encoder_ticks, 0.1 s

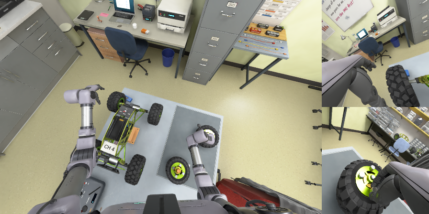R joints -13 -1 80 -40 -75 108, 289 -369 860, 1 0 -100, -9 -100 0, 10, tips 15 32 124, 21 57 125, 5 58 125, -12 43 55, -28 40 51. L joints 21 22 82 23 -67 -3, 593 424 1073, 0 0 -100, -100 0 0, 96, tips 15 12 123, 26 -105 124, 5 -106 125, -16 -106 122, -40 -102 103. Torso joints 686. Base. Camera 216 -2 1773, 36 -1 -93, -4 -100 0
1900,2034,2963,1598,1197,3279,10,15,32,124,21,57,125,5,58,125,-12,43,55,-28,40,51,2292,2294,2984,2305,1283,2013,96,15,12,123,26,-105,124,5,-106,125,-16,-106,122,-40,-102,103,686,0,0,2048

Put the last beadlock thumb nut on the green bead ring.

1998,2043,2885,1706,1001,3525,0,17,47,120,20,46,121,5,52,122,-12,43,55,-28,41,51,2292,2295,2984,2307,1282,2013,96,15,12,123,26,-105,124,5,-106,125,-16,-106,122,-40,-102,103,685,0,0,2048
